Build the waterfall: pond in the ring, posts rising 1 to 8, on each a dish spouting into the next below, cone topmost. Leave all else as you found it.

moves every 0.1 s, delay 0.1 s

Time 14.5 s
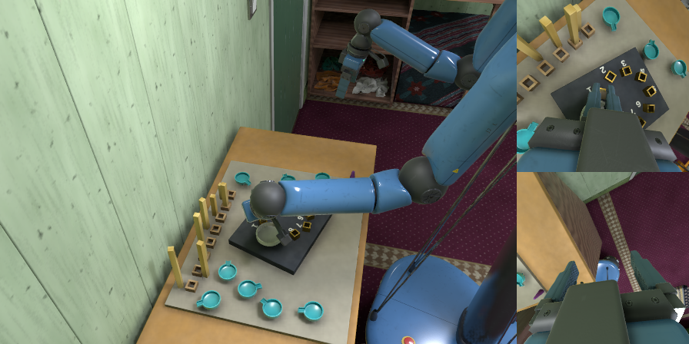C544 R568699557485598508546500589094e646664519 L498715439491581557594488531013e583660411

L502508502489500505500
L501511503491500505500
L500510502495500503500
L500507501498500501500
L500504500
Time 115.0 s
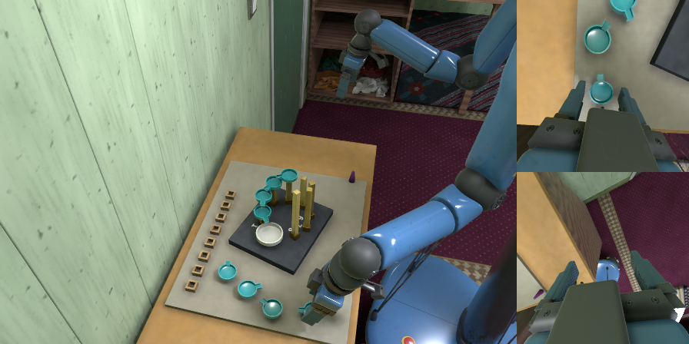C544 R568699557485598508546500589094e646664519 L526725376468594511533500594060e614667411

L500510500
L500506499
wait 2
L500499500500500500460
L500500500500500500460
L500500500500500500460
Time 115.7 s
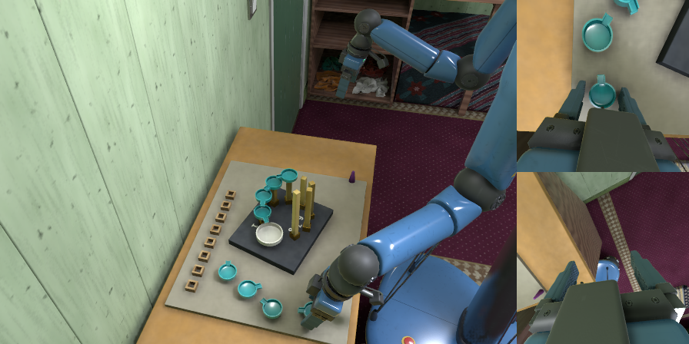C544 R568699557485598508546500589094e646664519 L526729376468594511533500594060e613667410

hold
hold
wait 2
L500499500500500500460
L500499500500500500490
L500500500500500500490
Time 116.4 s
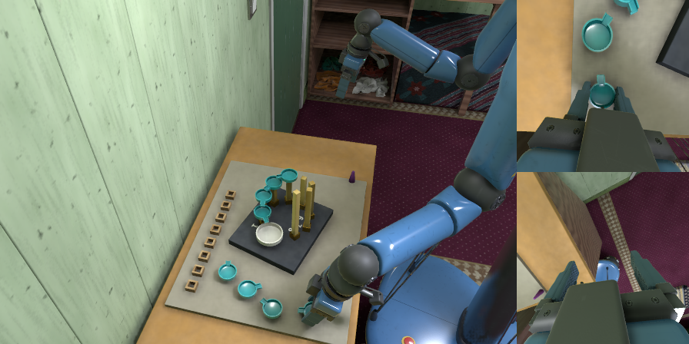C544 R568699557485598508546500589094e646664519 L526729376468594511533500594043e613667410

L500499500500500500490
L500493500
L500486501
L501477506
L501468512
L501460518
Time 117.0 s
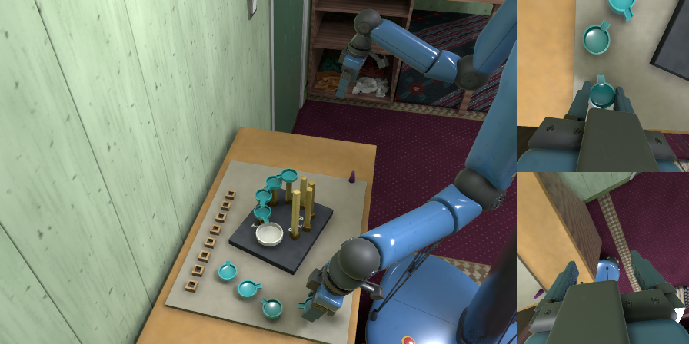C544 R568699557485598508546500589094e646664519 L526723377468594511533500594043e614667411

L502455524500501501500
L503455528499504502500
L505457532498506503500
L508462537498507504500
L510467541498507504500
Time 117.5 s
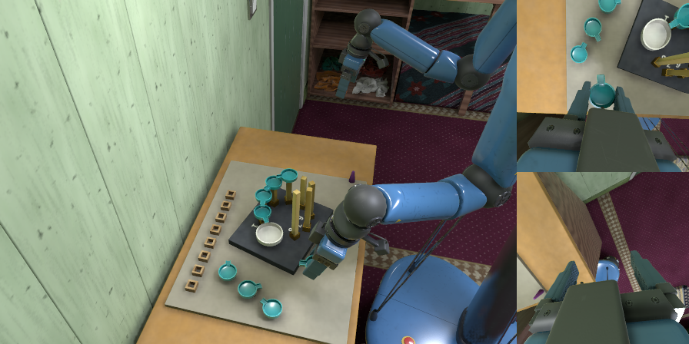C544 R568699557485598508546500589094e646664519 L527700390466593510538503593043e618667413

L512475545499507504500
L514481547499508504500
L514485550498508504500
L513488551498507504500
L510489552499507504500
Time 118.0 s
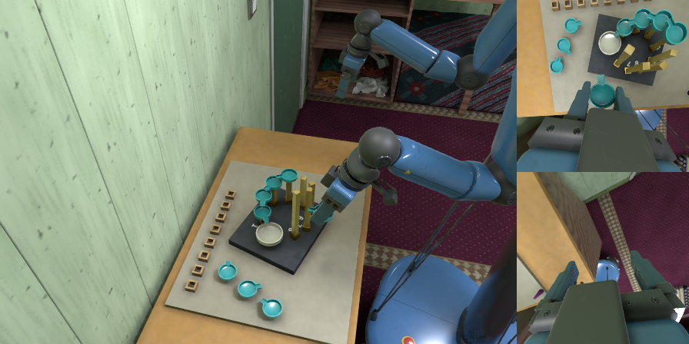C544 R568699557485598508546500589094e646664519 L533687415460591511549511586043e629666414

L505489553499508504500
L495492552499508504500
L487497551500507504500
L487508546500507504500
L490519537499507504500
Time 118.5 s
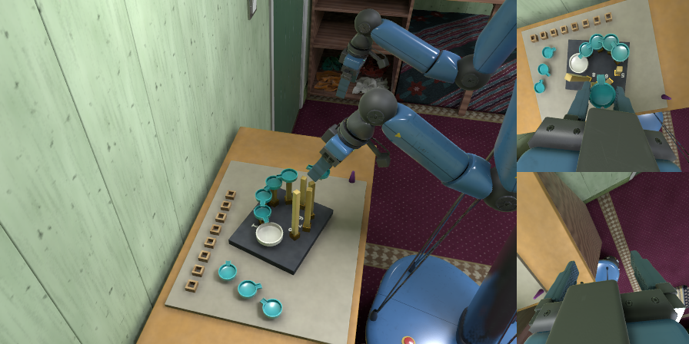C544 R568699557484598508546500589094e646664519 L532682443455588514559518579043e625667410

L495522525499505504500
L499518515500503502500
L500510506500502501500
L500504501
hold
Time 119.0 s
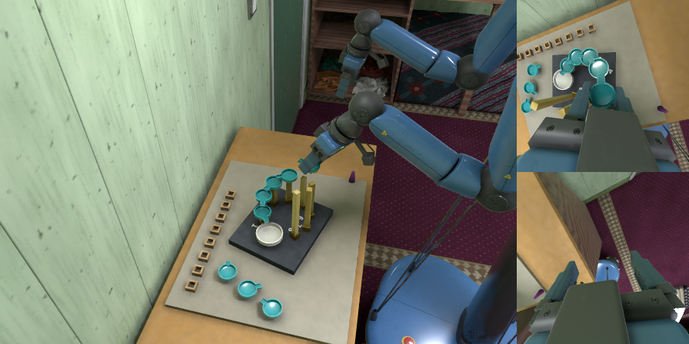C544 R568699557485598508546500589094e646664519 L529691455452586516564522574043e623667410

hold
L498507500
L496512499500501499500
L495511498
L494505498
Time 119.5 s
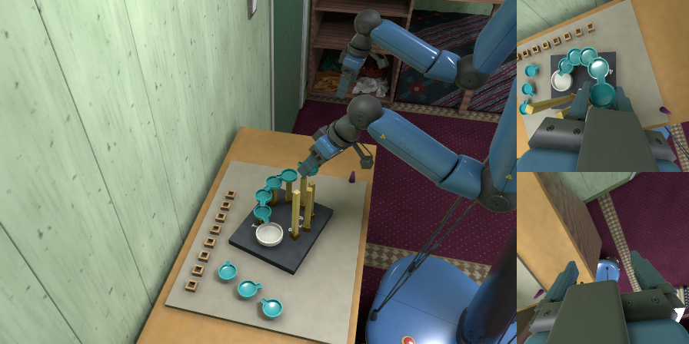C544 R568699557485598508546500589094e646664519 L528694455453587516565522573043e624667410

L494503498
L494502498500500499500
L496503499502500493500
L499504500503500487500
L500505500504500484500
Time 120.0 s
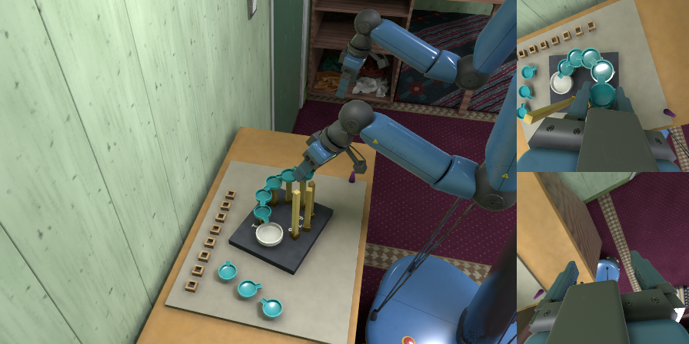C544 R568699557484598508546500589094e646664519 L525696454457588518566517573043e620667412

L501507500504500485500
L501504500502500491500
L501501500
L501501500500500499500
hold
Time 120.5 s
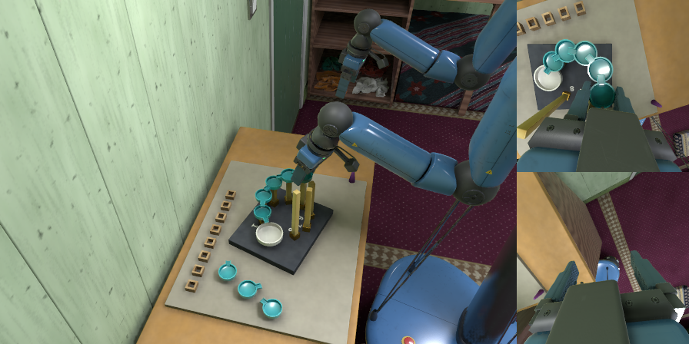C544 R567699557485598508546500589094e646664519 L525698454475594523567500574043e612667415

hold
L500501500500500500510
hold
hold
hold
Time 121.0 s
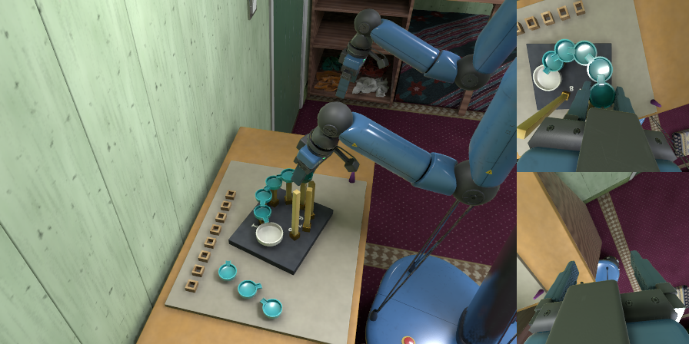C544 R568699557485598508546500589094e646664519 L526698454475594523567500574043e612667415

hold
hold
L500498500
L500493500
L499485499500500500508
L499476497500500501500
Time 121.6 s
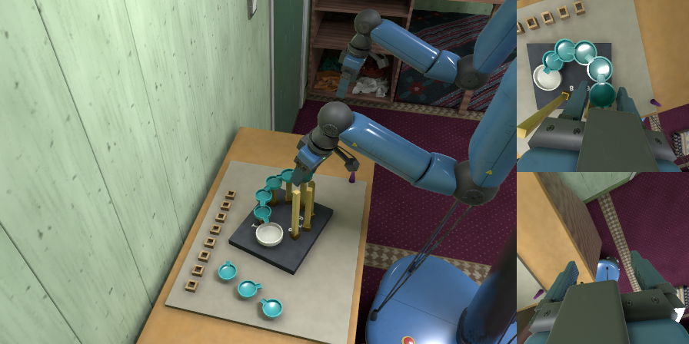C544 R568699557485598508546500589094e646664519 L526697454475594523567500574053e612667415

L496470493501500501500
L485473483501500501500
L473480473501500501500
L467492468502500501500
L464503466502500502500
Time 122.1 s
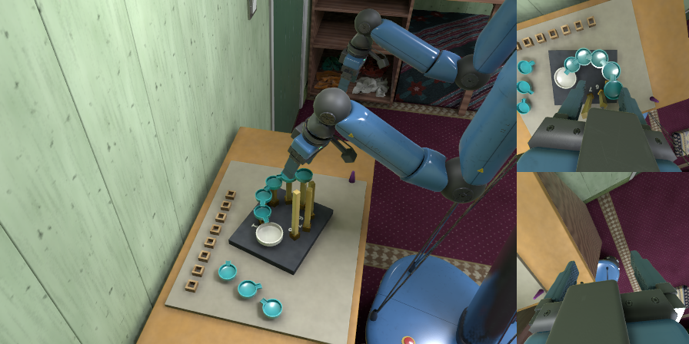C544 R568699557484598508546500589094e646664519 L520684447474593524568500574061e604666416

L465510465501500502500
L468512463501500502500
L474512460501499502500
L480513457501499502500
L487514455501500502500
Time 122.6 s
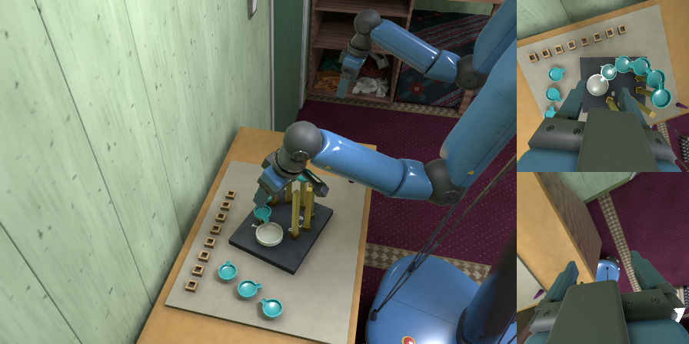C544 R567699557485598508546500589094e646664519 L502689426471592527568499574061e594664412

L493514453501500502500
L499513452501500502500
L503514452501500502500
L506516454501499502500
L507519456501499502500
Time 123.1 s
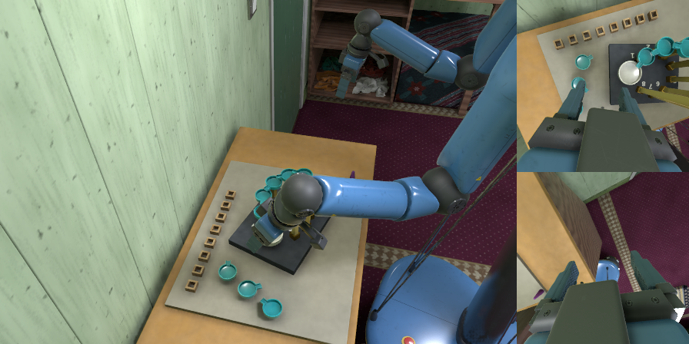C544 R568699557485598508546500589094e646664519 L500697400468590530568500574061e593663405

L506526460501500501500
L505533465501500501500
L503537475501500502500
L501537485501500502500
L499529493
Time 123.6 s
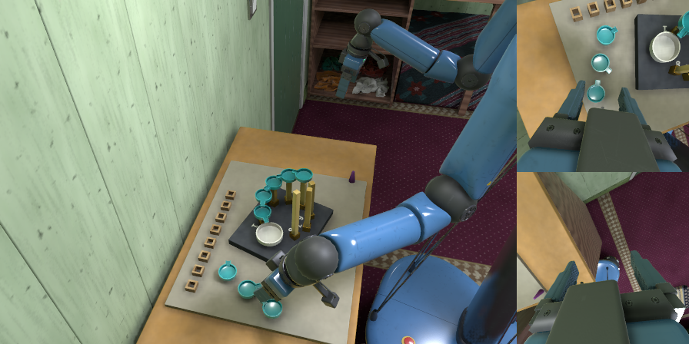C544 R568699557484598508546500589094e646664519 L504712380465588533568500574061e594663400

L499520498501499501500
L499510500
L500503500
hold
hold
L500504500
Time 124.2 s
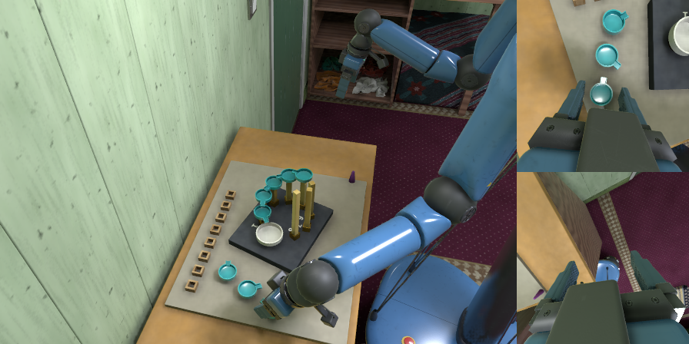C544 R568699557485598508546500589094e646664519 L503722378463587534567500574061e593663399

L500509500
L500512500
L500513500
L500510500500499500500
L500506500
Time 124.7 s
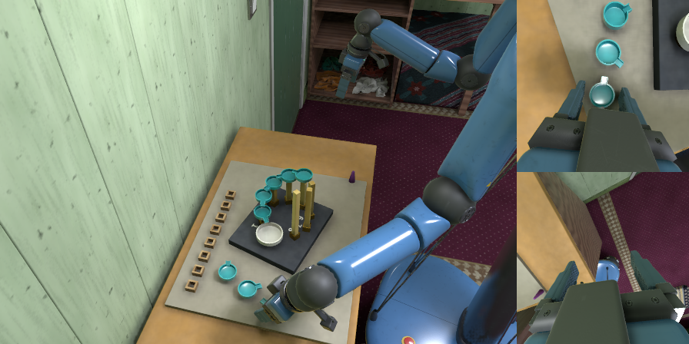C544 R568699557485598508546500589094e646664519 L503727378463587534567499574061e593662398

hold
hold
L501500500499500500460
L501500500499500500460
L500500500500500500460
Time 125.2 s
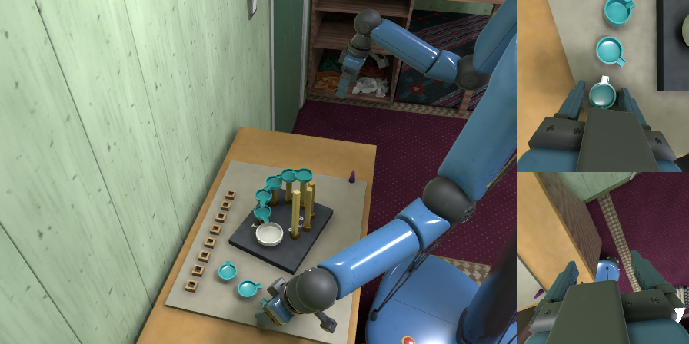C544 R568699557485598508546500589094e646664519 L503729378463587533567500575061e593663398

L500500500500500500460
L500500500500500500460
L500500500500500500490
L500498500500500500490
L500493500500500500490
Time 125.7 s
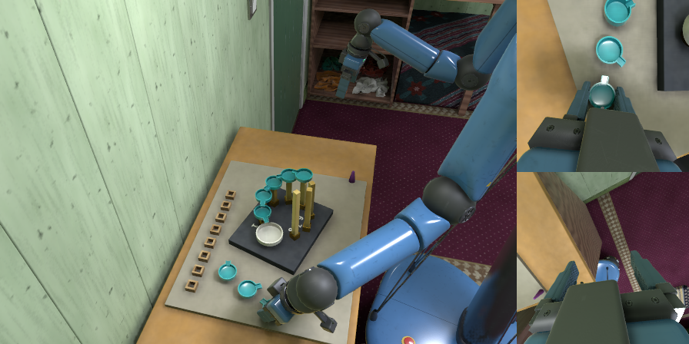C544 R568699557485598508546500589094e646664519 L503729378463587533567500575044e593663398

L501487500
L507477499499502500500
L513469498498504500500
L519462502497505500500
L523458509497505500500
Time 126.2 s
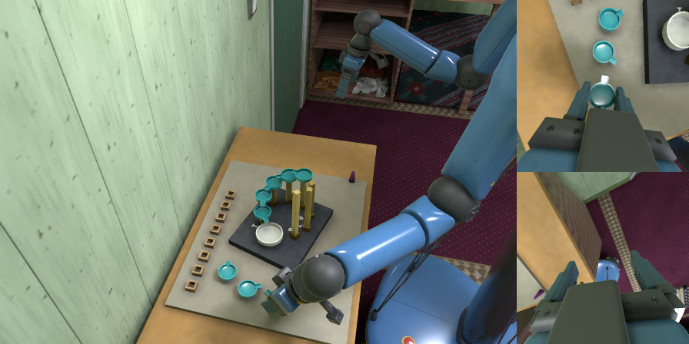C544 R567699557485598508546500589094e646664519 L507717378464588532569502572044e596664400

L525459520497506500500
L524465529497506500500
L522472537497506500500
L520478543497506500500
L520481546497506500500
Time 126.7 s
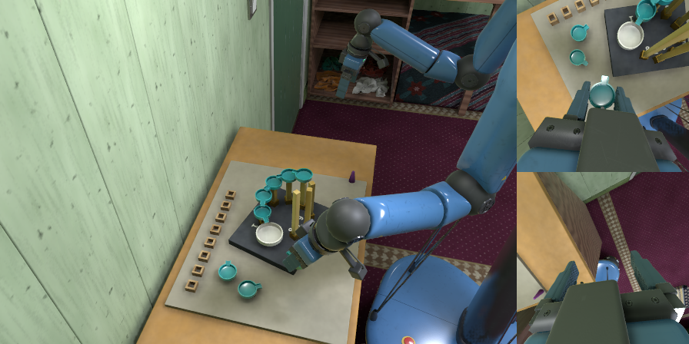C544 R568699557485598508546500589094e646664519 L519698393467590530576507564044e607666408

L520482546497506501500
L520482545497506501500
L519481545498506500500
L519481545498506500500
L518481545497506501500
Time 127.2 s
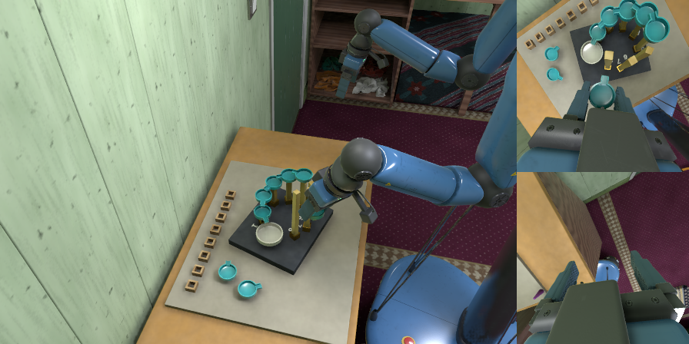C544 R568699557485598508546500589094e646664519 L529688418470591527583511555044e618667413

L516483547497506501500
L513488548498506501500
L505498545498506501500
L497506540497506501500
L492511528497506501500
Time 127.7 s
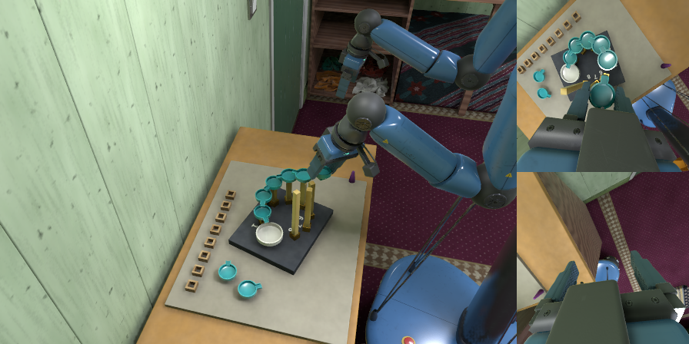C544 R568699557485598508546500589094e646664519 L534683443471592524588516545044e620667412

L491512516498505501500
L494508507
hold
hold
hold
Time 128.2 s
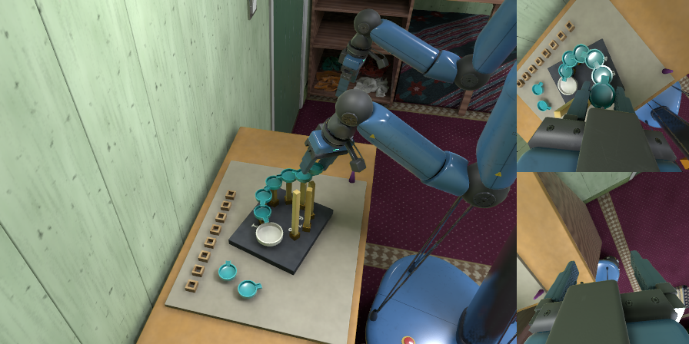C544 R567699557485598508546500589094e646664519 L531687449471593523590518540044e617667413

hold
hold
L499507498
L498513495
L498511494
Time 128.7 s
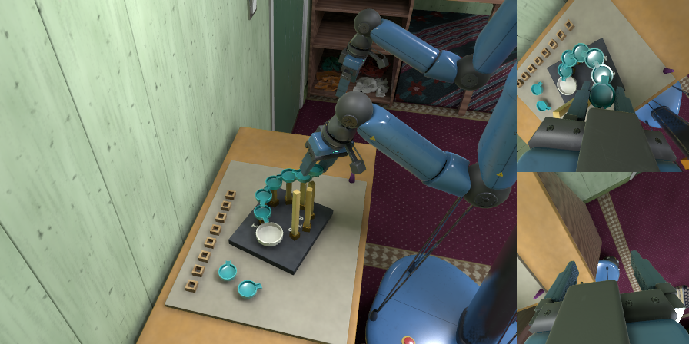C544 R568699557485598508546500589094e646664519 L531689448471593523590518540044e617667413

L499505494
L498502494
L497502494501500499500
L498503496506500497500
L500503499512500495500
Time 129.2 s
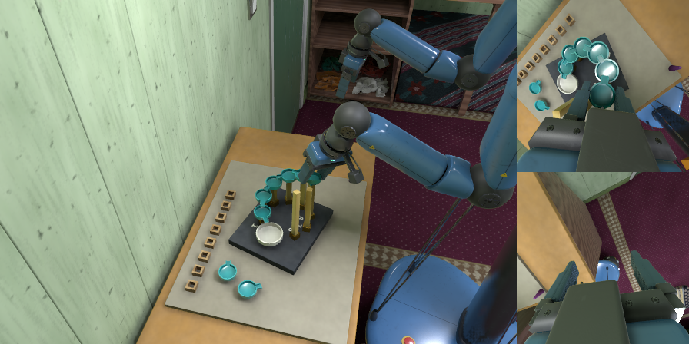C544 R568699557484598508546500589094e646664519 L530691445472593525590516540044e618667413

L500504500515500494500
L500505501515501494500
L501503501509500496500
L501501500
hold
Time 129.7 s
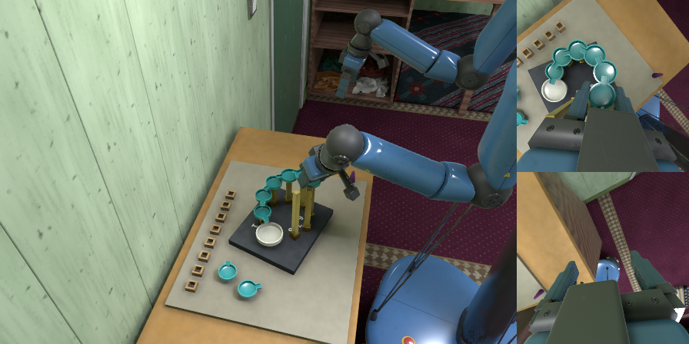C544 R568699557484598508546500589094e646664519 L530693445480587545591500542044e618667413

hold
L500501500500500500510
hold
hold
hold
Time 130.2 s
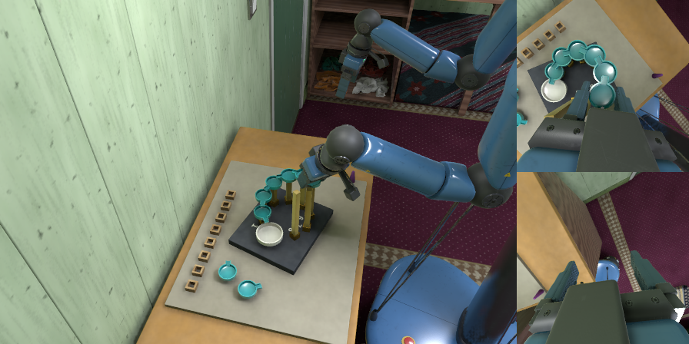C544 R568699557485598508546500589094e646664519 L530693445479587546591500542052e618667413

hold
hold
L500496500
L500490500
L500482498500500500506
L500475494
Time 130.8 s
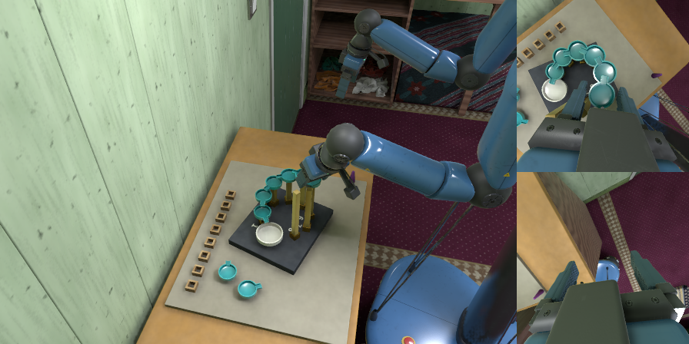C544 R568699557485598508546500589094e646664519 L530692445479587545591500542054e617667413

L490477490
L472489488
L457502487500497500500
L450513486500491500500
L450520483500486500500
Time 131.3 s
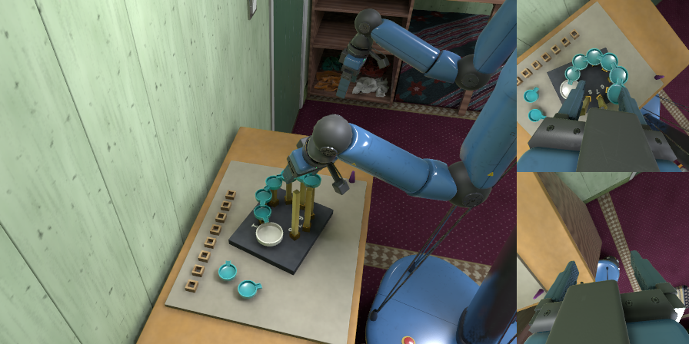C544 R568699557484598508546500589094e646664519 L520684440479587545590500543060e605666413

L454522478500484500500
L460522470500483500500
L467522462499482501500
L474523455499482501500
L481523452500483501500
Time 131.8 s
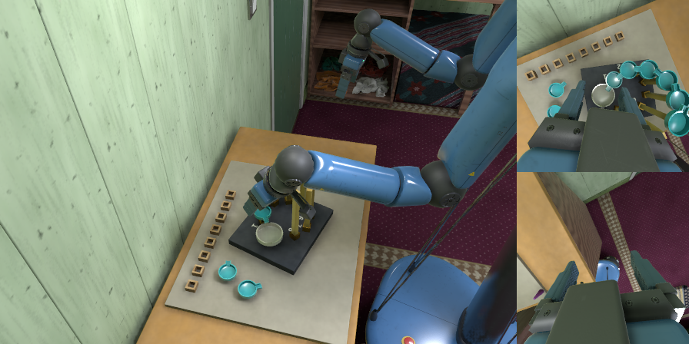C544 R568699557485598508546500589094e646664519 L496696425467587537574499567060e593664410

L486526452500483501500
L490531453499482500500
L492534457499482500500
L494535464499483500500
L497532472499484501500
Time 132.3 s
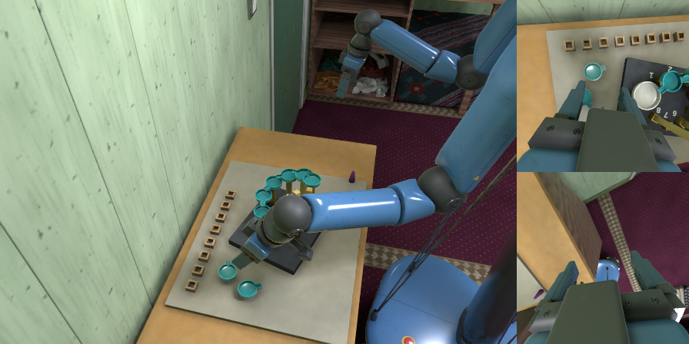C544 R568699557485598508546500589094e646664519 L489711400457587525549499587060e592663406

L499525481500485501500
L500516489500489500500
L501507495
L501501499
hold
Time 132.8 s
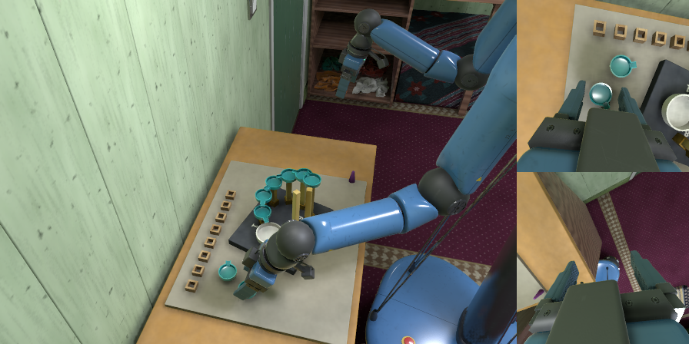C544 R568699557485598508546500589094e646664519 L489722390453587515529500596060e592663405

hold
L500505500
L500510500500501500500
L500512500
L500513500500501500500
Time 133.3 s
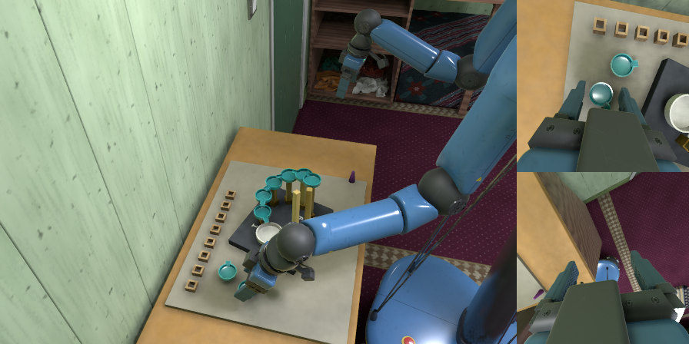C544 R568699557485598508546500589094e646664519 L489724390453587515530500595060e592663405

L500510500
L500506500
hold
hold
L500499500500500500460
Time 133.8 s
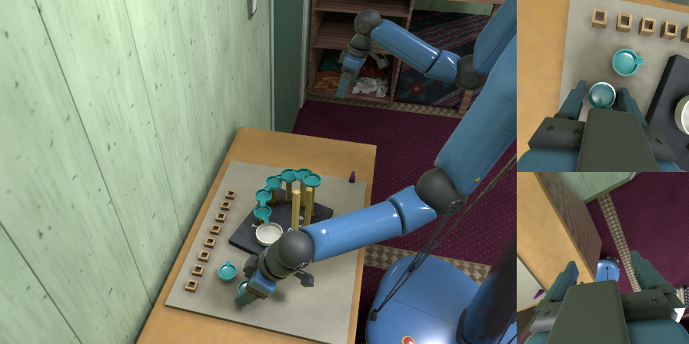C544 R568699557485598508546500589094e646664519 L489729390453587516531500595060e591663405

L500500500500500500460
L500500500500500500460
L500499500500500500460
L500499500500500500490
L500500500500500500490
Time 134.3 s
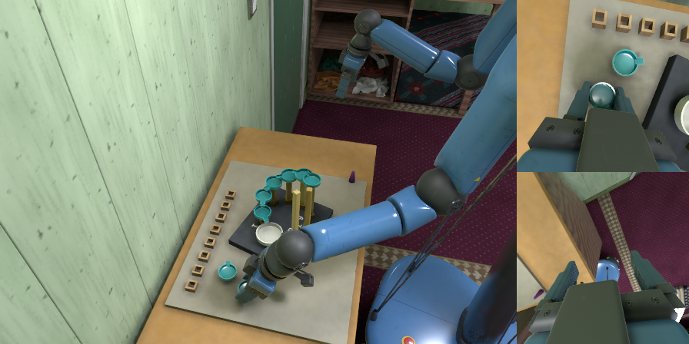C544 R568699557485598508546500589094e646664519 L488729390453587516531500595044e591663405

L500499500500500500490
L500493500
L501486500500499501500
L505477502500495502500
L509469506501490502500
L512461510502486503500
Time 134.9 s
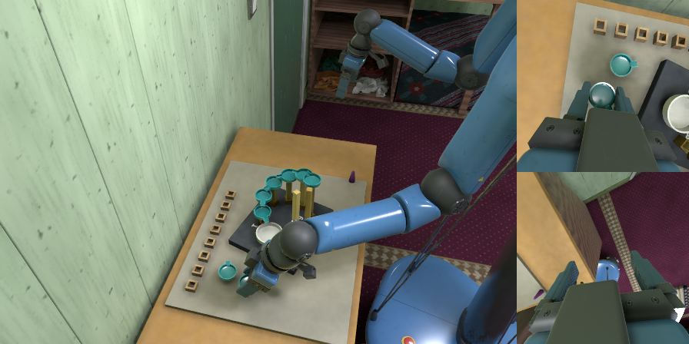C544 R567699557485598508546500589094e646664519 L490721391450586513526500597044e594664406

L514455512502484504500
L516455515501484504500
L518457518501483504500
L519460522501483504500
L521463525501484504500
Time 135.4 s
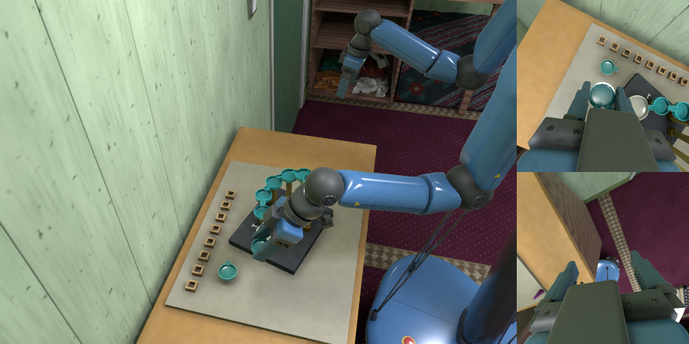C544 R568699557485598508546500589094e646664519 L498698399443582498495499600044e608667411

L523466527501484504500
L526469529501483504500
L528472530500483504500
L530476530499483504500
L532484532499484504500
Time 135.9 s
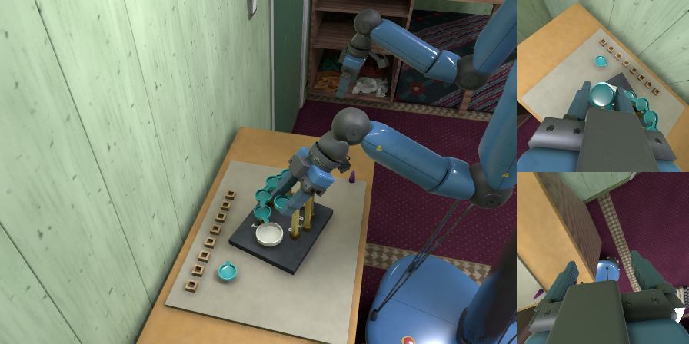C544 R568699557485598508546500589094e646664519 L512680415440577479464497593044e618667413

L533492533500484503500
L532502530499483503500
L528509527499484503500
L521511521499487503500
L514510514499491502500
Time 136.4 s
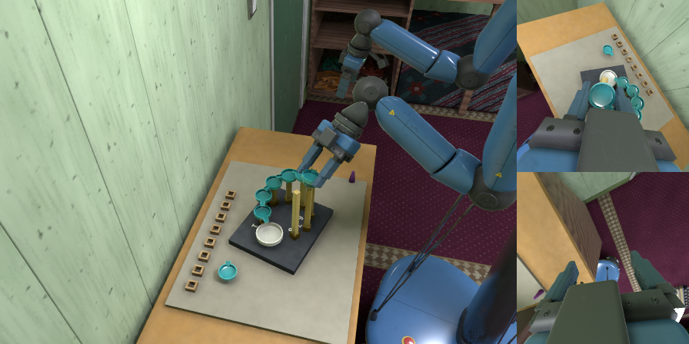C544 R568699557485598508546500589094e646664519 L528679432443572460438495578044e620667411

L507506507499495500500
hold
hold
hold
L498508499
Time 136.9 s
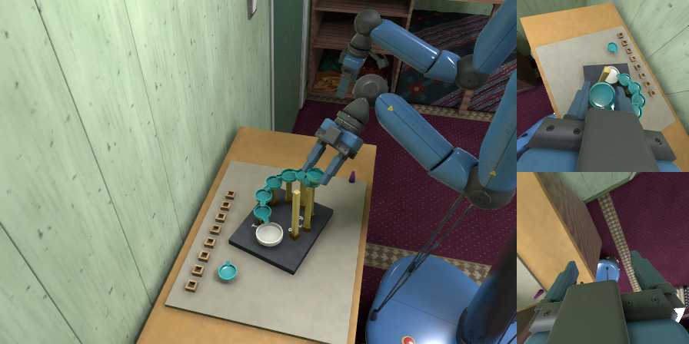C544 R568699557485598508546500589094e646664519 L530681434446571455433495574044e619667412

L496514497501501500500
L495511497
L495506497
L494503497
L494502497501500499500
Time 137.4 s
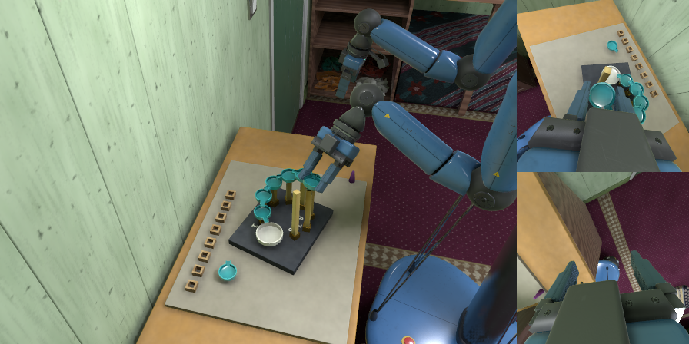C544 R568699557485598508546500589094e646664519 L528686433445572456434495575044e620667411

L496503498504500494500
L499504499506500488500
L500506500508500485500
L501507501508500486500
L501505500504500491500
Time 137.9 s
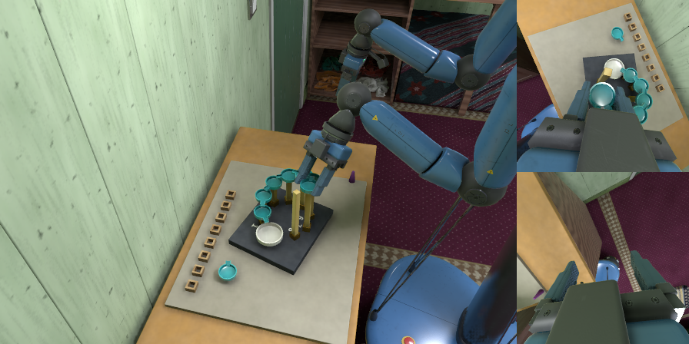C544 R568699557485598508546500589094e646664519 L526688432459584465433498574044e615667414

L501502500501500497500
hold
hold
L500501500500500500510
hold
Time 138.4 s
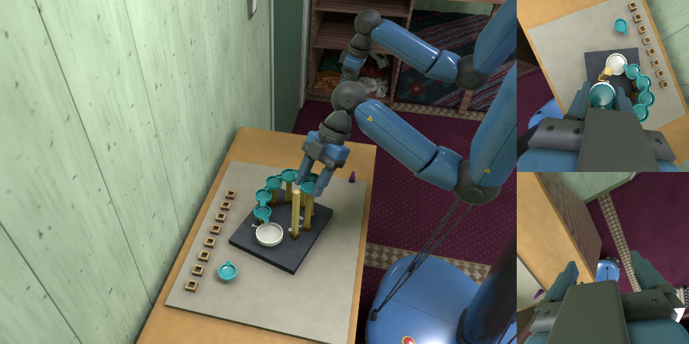C544 R568699557484598508546500589094e646664519 L527689432463587467433500574044e613667415

hold
hold
hold
L501493500
L499487498500500500506
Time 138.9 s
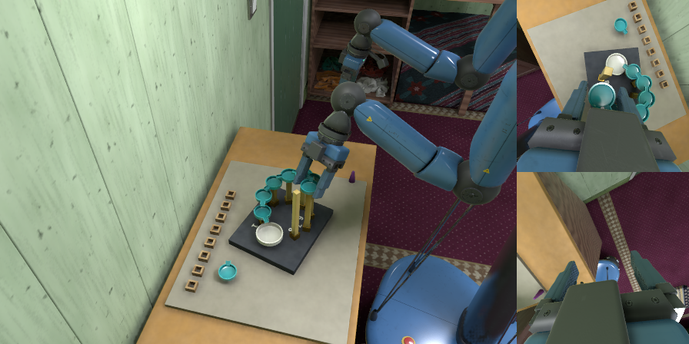C544 R568699557485598508546500589094e646664519 L527689432463587467433500574054e613667415

L492489493501498499500
L483495486501497498500
L472506480501496498500
L464515476502496498500
L461521476502496497500
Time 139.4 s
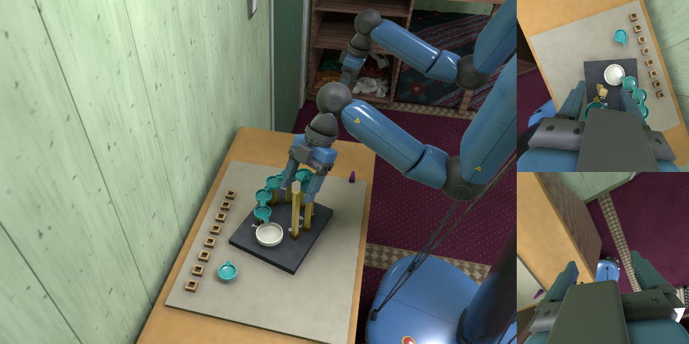C544 R568699557484598508546500589094e646664519 L518687425467588467429500571060e607666417

L461523477502495498500
L461523479502495498500
L460522481502496498500
L459521482502496499500
L459522483502496499500
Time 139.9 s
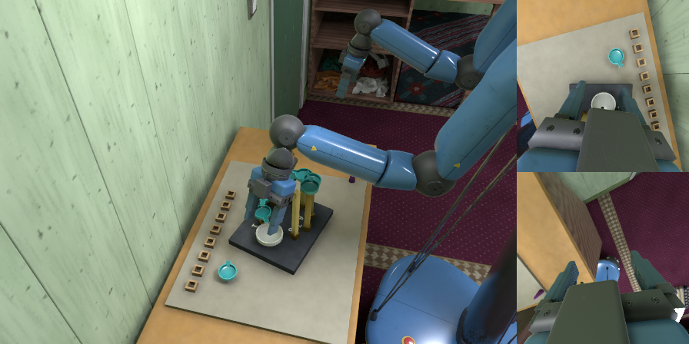C544 R568699557484598508546500589094e646664519 L496700412474591468424501565060e591663418

L460525483502496499500
L463528483502496499500
L473532485503496499500
L483533487503496499500
L493528491502497499500
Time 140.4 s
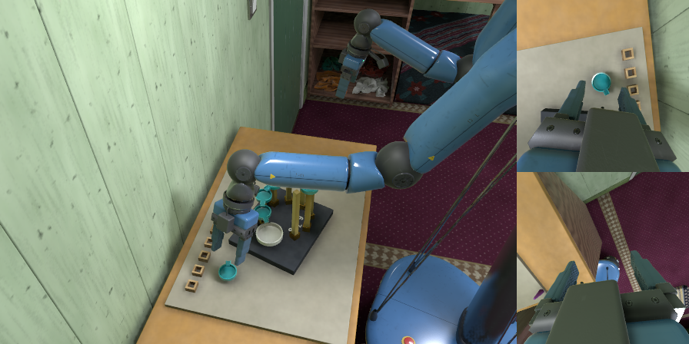C544 R567699557485598508546500589094e646664519 L478715403480593470419501558060e571654416

L499520494502498500500
L501511498501499500500
hold
hold
hold
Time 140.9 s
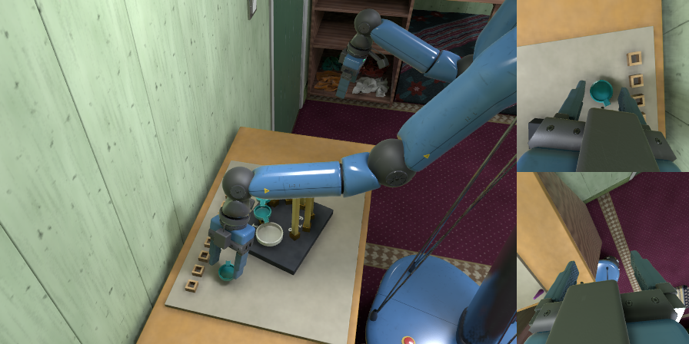C544 R568699557485598508546500589094e646664519 L477723400481594472417500556060e567652414

L500504500
L500509500
L500512500
L500513500
L501511500
